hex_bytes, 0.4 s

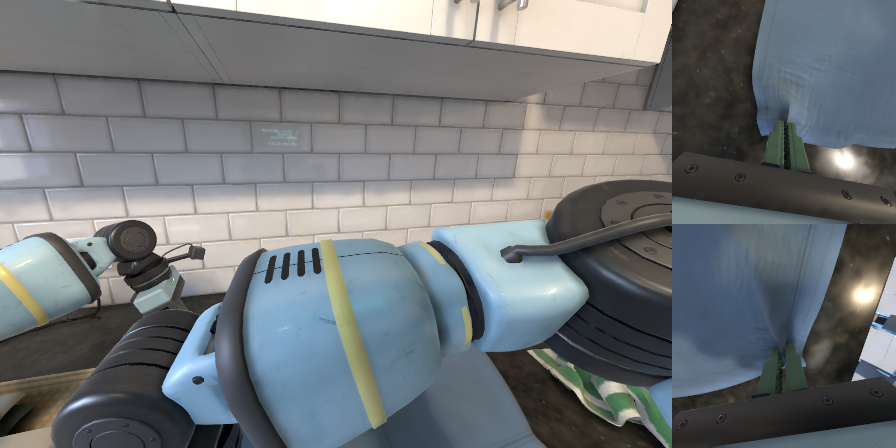R -87 349 158, 16 98 12, 62 -1 -78, 7. L -301 336 434, 31 94 14, 41 0 -91, 4. Base. Head 0 15. Camera 1284, 0 26 97, 100 0 0

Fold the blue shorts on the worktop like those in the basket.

8847F0709800800800F5493B7E563D800800800FE4800800800800800
